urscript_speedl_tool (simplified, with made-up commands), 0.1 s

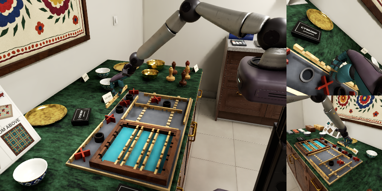R -149 548 1095, 0 100 0, -95 0 30, 3, tips 15 38 124, 24 56 125, 7 55 126, -10 41 59, -22 41 54. Base. Camera 643, 0 46 89, 100 1 0

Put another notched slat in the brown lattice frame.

speedl(in_tool([0.215, -0.091, -0.009, 0.00, 0.00, 0.00]), a=5)
rq_move(255)
set_thumb([0.000, 0.000, 0.000])
set_index([0.000, 0.000, 0.000])
set_middle([0.000, 0.000, 0.000])
set_ring([0.001, 0.008, -0.014])
set_little([-0.003, 0.009, -0.015])
set_base([0.000, 0.000, 0.00])
